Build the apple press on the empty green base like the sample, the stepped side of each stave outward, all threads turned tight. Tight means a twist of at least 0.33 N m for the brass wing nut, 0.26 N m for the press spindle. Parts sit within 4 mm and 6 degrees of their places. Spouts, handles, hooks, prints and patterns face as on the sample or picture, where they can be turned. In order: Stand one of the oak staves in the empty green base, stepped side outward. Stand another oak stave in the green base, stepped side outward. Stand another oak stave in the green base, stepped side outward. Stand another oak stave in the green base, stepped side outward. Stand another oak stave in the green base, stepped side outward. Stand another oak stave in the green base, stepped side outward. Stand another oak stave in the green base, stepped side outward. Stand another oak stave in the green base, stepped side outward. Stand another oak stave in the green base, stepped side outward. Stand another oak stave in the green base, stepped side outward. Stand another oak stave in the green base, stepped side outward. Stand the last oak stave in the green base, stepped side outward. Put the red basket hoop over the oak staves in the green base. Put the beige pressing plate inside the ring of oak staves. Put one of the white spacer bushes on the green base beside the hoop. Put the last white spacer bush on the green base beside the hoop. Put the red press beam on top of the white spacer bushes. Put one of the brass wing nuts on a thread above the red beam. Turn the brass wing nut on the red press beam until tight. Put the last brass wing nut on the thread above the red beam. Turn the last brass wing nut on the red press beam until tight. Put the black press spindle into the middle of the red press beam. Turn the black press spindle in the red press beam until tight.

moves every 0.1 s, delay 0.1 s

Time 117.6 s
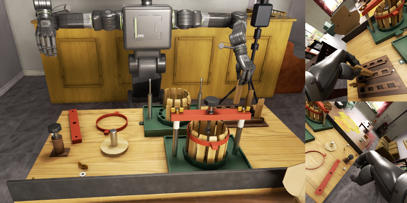C528 R392575508500600500532500405030t515524624i521569625m504569625r488570622l472572609e357556596 L610617527501600499471501596003t515463624i524445625m506444625r490459557l478459552e630559626

L442473496501486501500r500499499
L442474496501486501500
L441473496500485501500
L442474496500485500500
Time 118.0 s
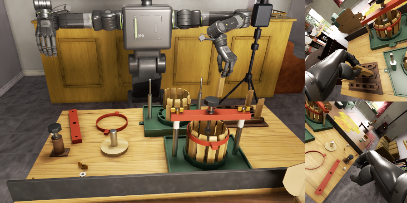C528 R392575507500600500532500405030t515524624i521569625m504569625r488570622l472572609e357556596 L586606526500600500452500588003t515463624i524445625m506444625r490458556l478458551e630553608

L441474496501485500500e471469430
L442474497501485500500e462467432
L442473497500485500500e454468436
L441473497500486501500e447464444
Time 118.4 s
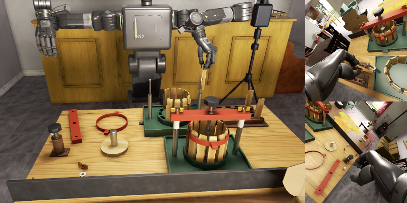C528 R392575507500600500532500405030t515524624i521569625m504569625r488570622l472572609e357557596 L561595524501600500434501576003t515463624i524445625m506444625r490458556l478458551e619541580

L441474497501486501500e438451456
L441473497501486500500e430438470
L443474498500486500500e427442482
L444476498499486500500e428451490
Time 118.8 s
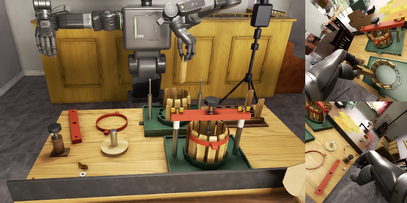C528 R392575507500600500532500405030t515524624i521569625m504569625r488570622l472572609e357557596 L537585523501600500421500561003t515463624i524445625m506444625r490458556l478458551e594522561

L450487499500487501500e437471491
L460500499500490501500e450491488
L474517499500493501500e466507485
L484528499500496501500e476513485
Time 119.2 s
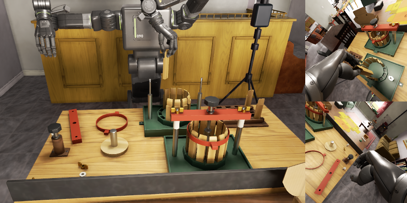C528 R392575507500600500532500405030t515524624i521569625m504569625r488570622l472572609e357557596 L517581522501600499411501546003t515463624i524445625m506444625r490458556l478458551e568509556

L493534500
L498535500500499500500
L500536501500500500500e494524485
L501535501e496525486
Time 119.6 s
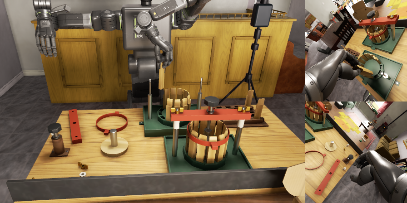C528 R392575507500600500532500405030t515524624i521569625m504569625r488570622l472572609e357557596 L514596521501600500410501543003t515463624i524445625m506444625r490458556l478458551e560515550

L501535501
L501536501
L501536501
L501534501
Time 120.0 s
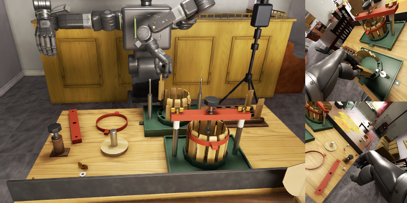C528 R392575507500600500532500405030t515524624i521569625m504569625r488570622l472572609e357557596 L514611521500600500410500544003t515463624i524445625m506444625r490458556l478458551e559525545

L501530501e496524491
L501523501e500525492
L501512501t503485495i497508497r500499499e502517495
hold
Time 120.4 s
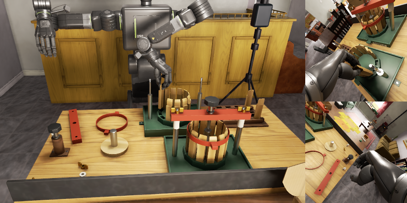C528 R392575507500600500532500405030t515524624i521569625m504569625r488570622l472572609e357557596 L514623521500600500410500544003t515463624i524445625m506444625r490458556l478458551e557535541

L501499501
hold
hold
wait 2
L503499502
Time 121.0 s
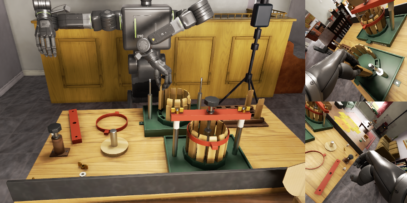C528 R392575507500600500532500405030t515524624i521569625m504569625r488570622l472572609e357557596 L514623521500600500410500544004t515463624i523444626m506444625r490457556l478458551e558536541

hold
hold
hold
L501501501500499499500
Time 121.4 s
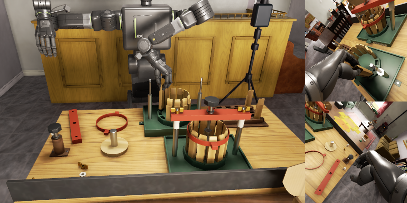C528 R392575507500600500532500405030t515524624i521569625m504569625r488570622l472572609e357557596 L514623522500600500410500544004t515463624i523444626m506444625r490457556l478458551e558536541

L501503501501498499500
L501504501
L501505501
L501505501
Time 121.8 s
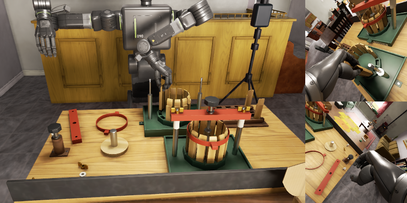C528 R392575507500600500532500405030t515524624i521569625m504569625r488570622l472572609e357557596 L514624522501600501409501542004t515463624i523444626m506444625r490457556l478458551e557537541

L501505501
L501505501t502485495
L501505501
L501503501
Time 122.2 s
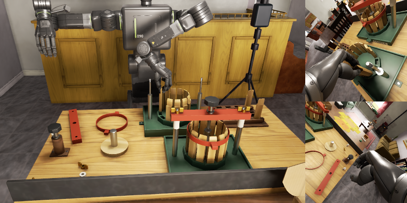C528 R392575507500600500532500405030t515524624i521569625m504569625r488570622l472572609e357557596 L514627522501600501409501542004t515463624i523444626m506444625r490457556l478458551e557539540

hold
hold
hold
L501504500
L501509500e500514497
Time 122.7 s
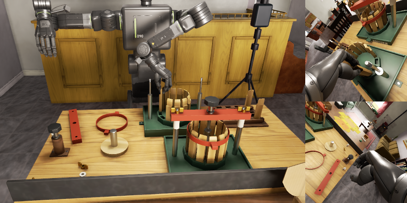C528 R392575507500600500532500405030t515524624i521569625m504569625r488570622l472572609e357557596 L514628522501600501409501542004t515463624i523444626m506444625r490457556l478458551e557540540

L501511501e502517497
L502509501t501489497i499506498m500505498e502515498
L502505501t500496499i500502499m500502499e501509499
L501500501t500501500i500499500m500499500
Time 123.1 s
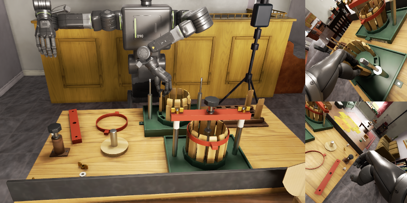C528 R392576507500600500532500405030t515524624i521569625m504569625r488570622l472572609e357557596 L514632522501600501409501542004t514463625i523444626m506444626r490457556l478458551e558545539

Lt500501500i500499500m500499500
Lt500502500i500498500m500498500
Lt500502500i500498500m500498500
Lt500505500i500494500m500495500r500501501l500501501
Lt501505500i500494500m500494500r500501502l500502504
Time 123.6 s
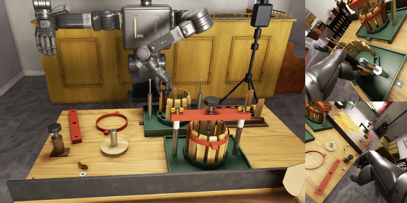C528 R392575507500600500532500405030t515524624i521569625m504569625r488570622l472572609e357557596 L514632522501600501409501542009t514466625i523442626m506441626r490457556l478458551e558546539

Lr500502506l500501503
Lm500498500r500501504l501502503
Ll501501504
Lr500502503
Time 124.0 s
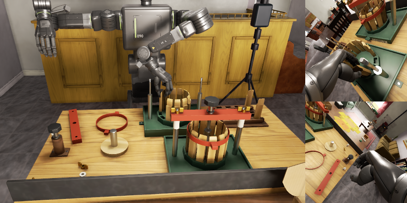C528 R392575507500600500532500405030t515524624i521569625m504569625r488570622l472572609e357557596 L514632522501600501409501542019t515470625i523436626m506436626r490459561l478460555e558546539

L501497501i501500500r500502503l500499503
L501490501r500501503l500500502
L501480501
L504471501500501500500r500499501
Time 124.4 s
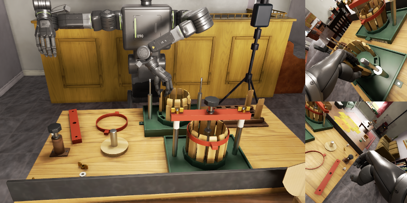C528 R392575507500600500532500405030t515524624i521569625m504569625r488570622l472572609e357557596 L514631522501600501409501542020t515471625i524436626m506436626r490461564l478461559e558545539

L509466501500502500500r500499501
L519466503501504499500r500499501
L530468505501507499500
L545473507502510499500e546476520
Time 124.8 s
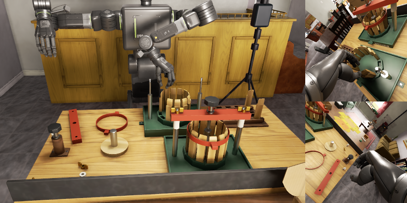C528 R392575507500600500532500405030t515524624i521569625m504569625r488570622l472572609e357557596 L518618522502600501411501545020t515471625i524436626m506436626r490460565l478461559e564537542

L556477508502513499500e556479528
L561480508503514498500e561483535
L563481509503514498500e562487543
L562482509502514498500e563492551
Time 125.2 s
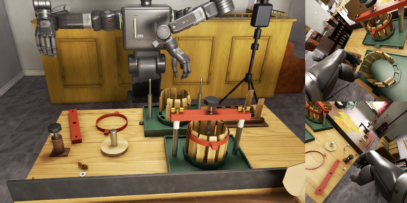C528 R392575507500600500532500405030t515524624i521569625m504569625r488570622l472572609e357557596 L539608525504600504420501560020t515471625i524436626m506436626r490460566l479461559e587528553

L561483509502514498500e560501557
L562488509502515498500e559517563
L563496509502515497500e557534567
L564505509502515497500e549548570
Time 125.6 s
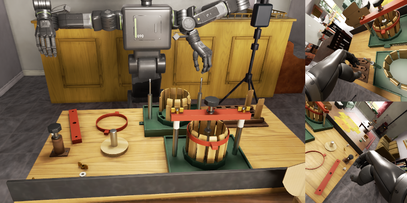C528 R392575507500600500532500405030t515524624i521569625m504569625r488570622l472572609e357557596 L564602529507600506434500575020t515471625i524436626m506436626r490460566l479461559e613529577

L564511509502515497500e538550573
L562519509502514497500e525549569
L560523509501514497500
L559526509501513497500
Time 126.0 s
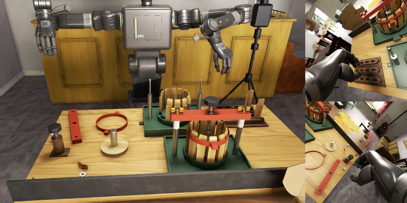C528 R392575507500600500532500405030t515524624i521569625m504569625r488570622l472572609e357557596 L590606532511599507451500587020t515471625i524436626m506436626r490460566l479461559e629549606

L558527508501513497500
L558528508501514497500
L556527508501514497500
L551525507501512497500e495513529
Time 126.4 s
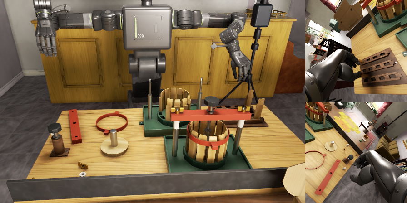C528 R392575508500600500532500405030t515524624i521569625m504569625r488570622l472572609e357557596 L614617536516599506469500595020t515471625i524436626m506436626r490460566l479461559e630561629

L541521505500510497500
L526519503500506498500
L512518501500503499500
L503511499
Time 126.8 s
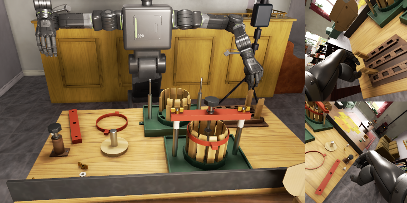C528 R392575508500600500532500405030t515524624i521569625m504569625r488570622l472572609e357557596 L632627539520598504483500598020t515471625i524436626m506436626r490460566l479461559e628565637

hold
Le501495499
hold
hold
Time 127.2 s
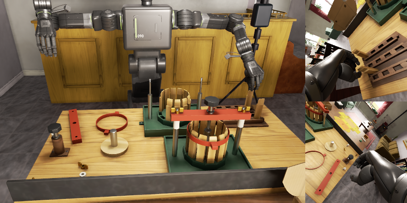C528 R392575508500600500532500405030t515524624i521569625m504569625r488570622l472572609e357557596 L633630538521598503483500599020t515471625i524436626m506436626r490460566l479461559e629564637

hold
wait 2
L499500498
hold
hold
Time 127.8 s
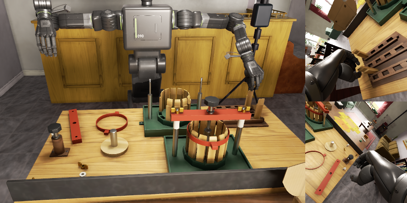C528 R392575508500600500532500405030t515524624i521569625m504569625r488570622l472572609e357557596 L633630538520598503483500599020t515471625i524436626m506436626r490460566l479461559e629563636

hold
L500509500
L501517500
L501520500
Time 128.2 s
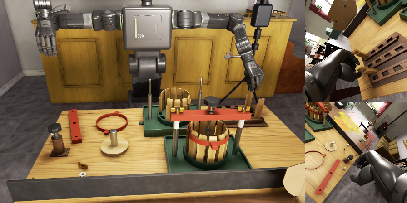C528 R392575508500600500532500405030t515524624i521569625m504569625r488570622l472572609e357557596 L633631538520598503483500599020t515471625i524436626m506436626r490460566l479461559e629563636

L500516499t500496500i500504500m500504500e502494492
L500509499t500494500i500506500m500506500
Lt500494500i500506500m500506500
Lt500494500i500507500m500506500
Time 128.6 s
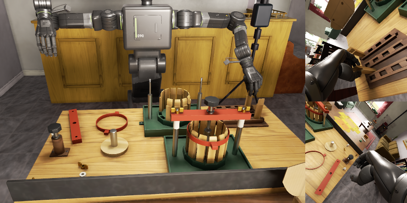C528 R392575507500600500532500405030t515524624i521569625m504569625r488570622l472572609e357556596 L633638538520598503484500599013t515468625i524439626m506439626r490460566l479461559e629561633

Lt500494500i500507500m500506500
Lt500499499m500506499
Lt500493497i499503498m500503498
Lt501486495i498504497m500504497r500500498l500499498
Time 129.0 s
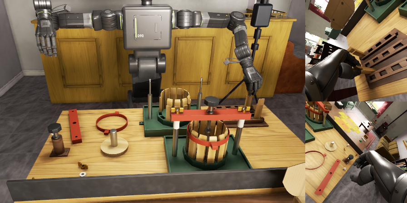C528 R392575508500600500532500405030t515524624i521569625m504569625r488570622l472572609e357556596 L633638538521598503484500599005t515465626i525445627m506445627r490460566l479461559e629561633

L500499499t502481494i498505497m499505497r500500497l501500497
L500493499t502483494i498507497l501499497
L499485499m499507496r500500497l501499498
L495476499500499500500t502485495r500500497l501500498
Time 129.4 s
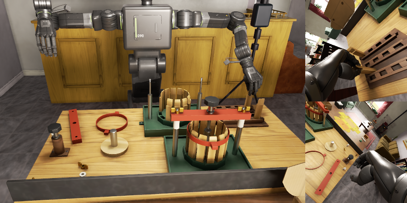C528 R392575507500600500532500405030t515524624i521569625m504569625r488570622l472572609e357556596 L633637538521598503483500599004t515463624i524444626m506444626r490460563l479461557e629561633

L489469498500497500500l500500498
L477462495500492500500m500507497r500500497l500500498
L466458492500488500500
L458456489500486500500r499499497l500499498
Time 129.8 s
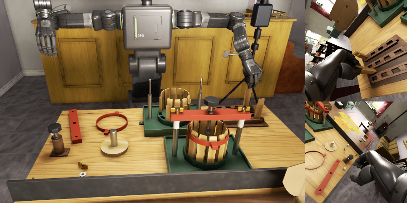C528 R392575508500600500532500405030t515524624i521569625m504569625r488570622l472572609e357556596 L628625537520598504478500598004t515463624i524444626m506444625r491460560l479460554e629561634

L455455489501484500500
L454454489501484500500
L454454489501484500500r500499499l500499499
L454455489500484500500
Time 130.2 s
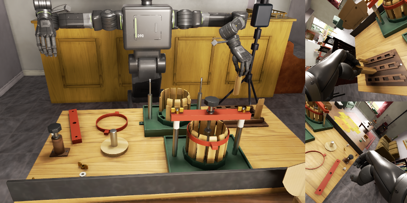C528 R392575508500600500532500405030t515524624i521569625m504569625r488570622l472572609e357556596 L610607534519598508458500591004t515463624i524444626m507444625r490459557l478459552e631557621

L454454489500484500500e488467440
L454454489501484500500r500499499l500500499
L453455489501483500500
L449461489501482500500e465451444
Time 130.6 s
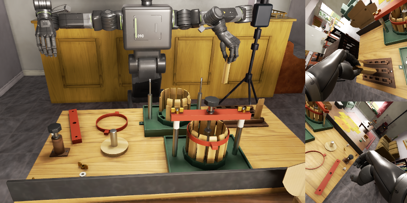C528 R392575507500600500532500405030t515524624i521569625m504569625r488570622l472572609e357557596 L592588529517598512438501579004t515463624i524444626m507444625r490458556l478458551e626544597

L446466488501481500500e453439450
L443475487500480500500e442435456
L439486487500479500500e432440461
L438498487500478500500e423447466
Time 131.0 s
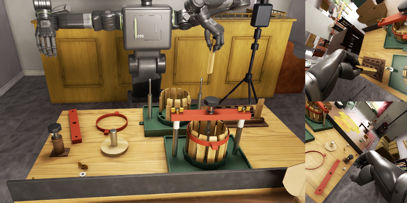C528 R392575507500600500532500405030t515524624i521569625m504569625r488570622l472572609e357557596 L569574525513598517420501559004t515463624i524444626m507444625r490458556l478458551e608522576

L439507488500478500500e422464469
L440511488499478500500e427486467
L440514488500478501500e434504467
L441516488500479501500
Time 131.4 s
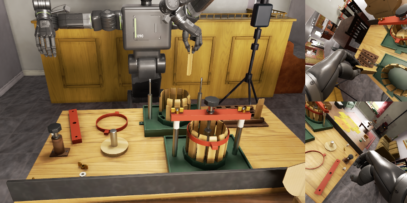C528 R392575507500600500532500405030t515524624i521569625m504569625r488570622l472572609e357557596 L543576519508598520405502531004t515463624i524444626m507444625r490458556l478458551e577507561

L444518488500480501500
L453523491500483500500
L465527494500487500500
L477531497499491501500e478529483
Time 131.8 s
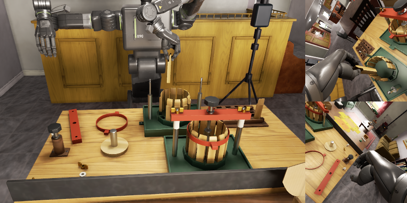C528 R392575507500600500532500405030t515524624i521569625m504569625r488570622l472572609e357557596 L520584514502598522400501503004t515463624i524444626m507444625r490458556l478458551e553514550

L487533498499495501500e491532484
L494535499500497501500e498534485
L498536500e500532488
L500536501e501530490
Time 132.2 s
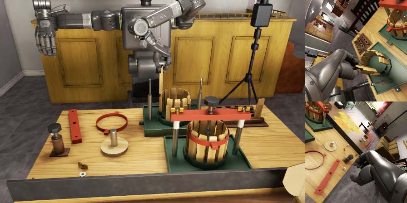C528 R392575507500600500532500405030t515524624i521569625m504569625r488570622l472572609e357557596 L512598512500598522400501493004t515463624i524444626m507444625r490458556l478458551e548527543

L500536502e499527492
L501535502e499527493
L501535501e501530494
L501530501
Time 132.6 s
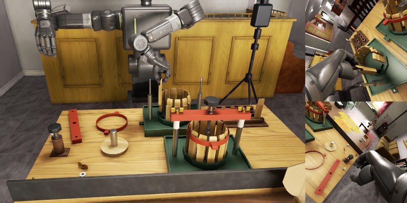C528 R392575507500600500532500405030t515524624i521569625m504569625r488570622l472572609e357557596 L512613513500598522400501493004t515463624i524444626m507444625r490458556l478458551e548539540

L501523501
L501513501499500500500
hold
hold
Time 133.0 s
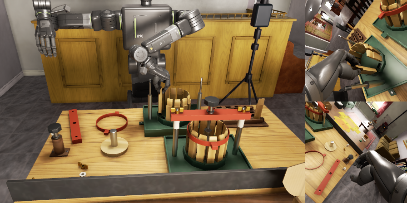C528 R392575507500600500532500405030t515524624i521569625m504569625r488570622l472572609e357557596 L512623512499598522400501493004t515463624i524444626m507444625r490458556l478458551e548547538

hold
hold
hold
L503498502
hold
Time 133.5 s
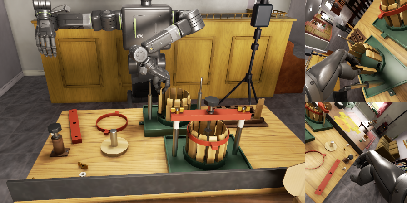C528 R392575507500600500532500405030t515524624i521569625m504569625r488570622l472572609e357557596 L512623512499598521400501493004t515463624i524444626m507444625r490458556l478458551e548547538

hold
L501499502
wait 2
L502501501501499500500
L502503502501498500500
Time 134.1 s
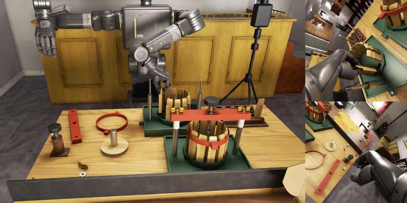C528 R392575507500600500532500405030t515524624i521569625m504569625r488570622l472572609e357557596 L512623513499598521400501493004t515463624i524444626m507444625r490458556l478458551e549547538

L502504502
L502505501
L501505501
L501505501
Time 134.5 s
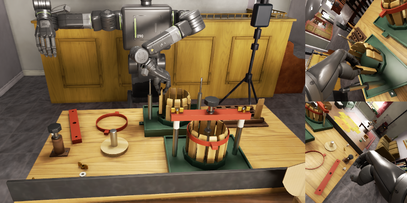C528 R392575507500600500532500405030t515524624i521569625m504569625r488570622l472572609e357557596 L513625513499598522400501491004t515463624i524444626m507444625r490458556l478458551e549548538

L501505501
L501505501
L501503502
hold
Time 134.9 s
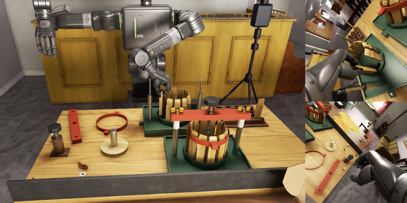C528 R392575507500600500532500405030t515524624i521569625m504569625r488570622l472572609e357557596 L513628513499598522400501491004t515463624i524444626m507444625r490458556l478458551e548550538

L501499501
hold
hold
L501504501
L501509501e500511498
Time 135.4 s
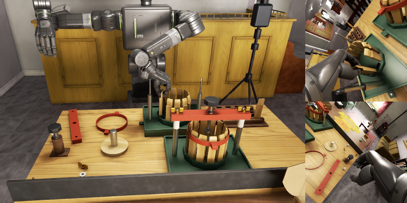C528 R392575507500600500532500405030t515524624i521569625m504569625r488570622l472572609e357557596 L513628513499598522400501491004t515463624i524444626m507444625r490458556l478458551e548550538

L501511502e500515499
L501508501t502489496i499505498m499506497r500499500e499513499
L501504501t501496499i500502499m500502499r500499500e500507500
Lt500501500i500499500m500499500r500501500
